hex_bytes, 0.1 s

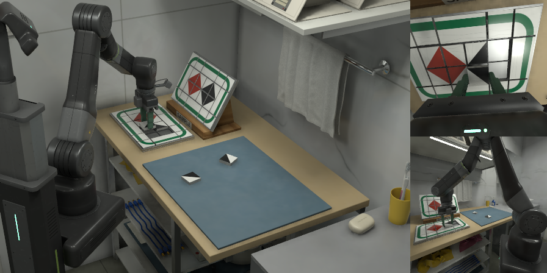R -202 1173 2148, 0 100 0, 48 0 -87, 47. Base. Camera 1215, 1 50 87, 100 -2 0

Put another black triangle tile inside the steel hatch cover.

802801826800800800A8F800800800
